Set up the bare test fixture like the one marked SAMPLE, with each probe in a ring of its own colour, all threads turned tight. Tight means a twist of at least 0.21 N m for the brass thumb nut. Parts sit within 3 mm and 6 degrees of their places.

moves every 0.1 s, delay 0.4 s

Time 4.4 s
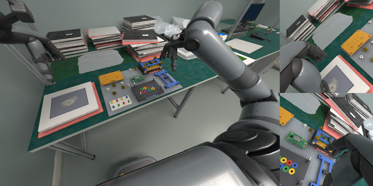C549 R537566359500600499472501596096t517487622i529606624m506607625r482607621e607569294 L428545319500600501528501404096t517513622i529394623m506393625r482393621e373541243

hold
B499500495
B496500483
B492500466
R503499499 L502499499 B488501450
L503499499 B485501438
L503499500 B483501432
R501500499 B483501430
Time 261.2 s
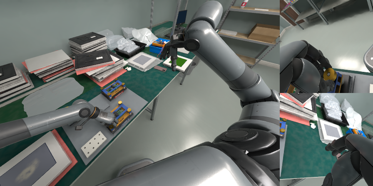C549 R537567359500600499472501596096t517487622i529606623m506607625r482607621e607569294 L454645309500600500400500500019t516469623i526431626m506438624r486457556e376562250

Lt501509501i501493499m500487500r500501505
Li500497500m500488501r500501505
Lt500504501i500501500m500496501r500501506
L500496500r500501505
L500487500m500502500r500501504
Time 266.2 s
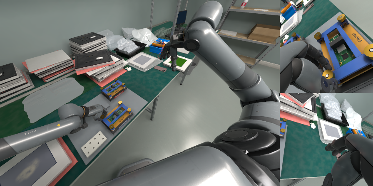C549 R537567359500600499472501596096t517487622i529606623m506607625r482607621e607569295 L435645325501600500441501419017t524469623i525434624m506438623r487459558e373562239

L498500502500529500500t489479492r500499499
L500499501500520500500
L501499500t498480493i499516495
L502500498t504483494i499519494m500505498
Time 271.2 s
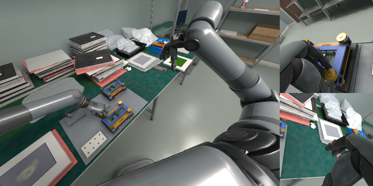C549 R537567359500600499472501596096t517487622i529606623m506607625r482607621e607569294 L436645326501600500400501497017t517471623i526431625m506445622r487459558e378560255

Lt500514500i502484499m500469500r500501506
Lt500508500i501493500m500485501r500500504
Li500502500m500497501r500500503
L500499501i499505500m500504501
L500491500i500504501
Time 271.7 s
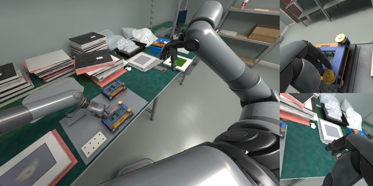C549 R537567359500600499472501596096t517487622i529606623m506607625r482607621e607569294 L436645325501600499400501497046t517483623i527417624m506425623r487460563e378560255

L499481500e497488497
L498472502e497482498
L496466504i500501500e497482497
L491463509
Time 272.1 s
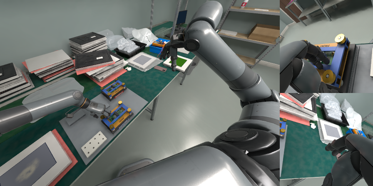C549 R537567359500600499472501596096t517487622i529606623m506607625r482607621e607569294 L436645325501600499400501497056t517489623i527416624m506416624r487460566e378559255

L486464514
L483470516
L483476516
L486482513
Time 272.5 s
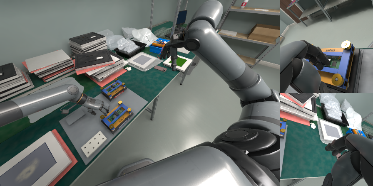C549 R537566359500600499472501596096t517487622i529606623m506607625r482607621e607568295 L434631326501600500400501497055t517489623i527417625m506417624r487460567e377552254

L490487510
L495494505
hold
L500500500
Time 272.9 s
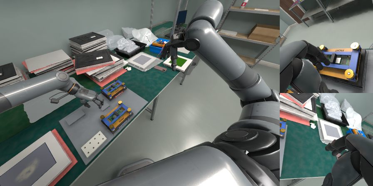C549 R537566359500600499472501596096t517487622i529606623m506607625r482607621e607568295 L428619333501600500400501497055t517489623i527418625m506417624r487460567e377549255

hold
hold
hold
hold
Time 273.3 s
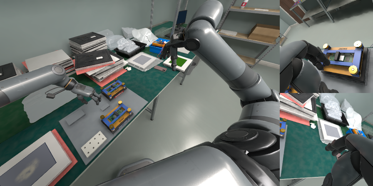C549 R537566359500600499472501596096t517487622i529606623m506607625r482607621e607568295 L426617335501600500400501497055t517489623i527418625m506417624r487460567e378549256

hold
hold
hold
hold
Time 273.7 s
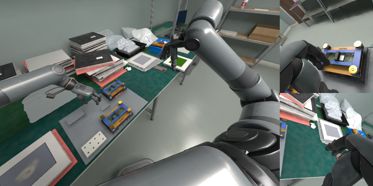C549 R537566359500600499472501596096t517487622i529606623m506607625r482607621e607568295 L426617335501600500400501497055t517489623i527418625m506417624r487460567e378549256

hold
hold
hold
hold
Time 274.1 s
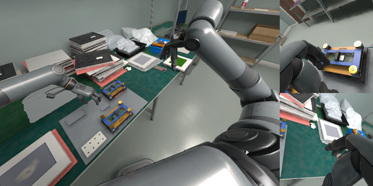C549 R537566359500600499472501596096t517487622i529606623m506607625r482607621e607568295 L426617335501600500400501497055t517489623i527418625m506417624r487460567e378549256

done
